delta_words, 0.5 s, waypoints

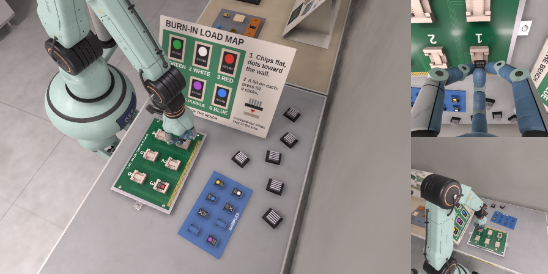R -93 730 389, 8 100 -4, 81 -4 59, 12, tips 0 -16 146, 15 9 147, 8 -4 131. Camera 790, -3 88 47, 100 4 0

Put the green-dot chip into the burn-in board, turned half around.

R left 1 down 6 away 1 tipaway 0 close 12t500503499i497496498m500500500
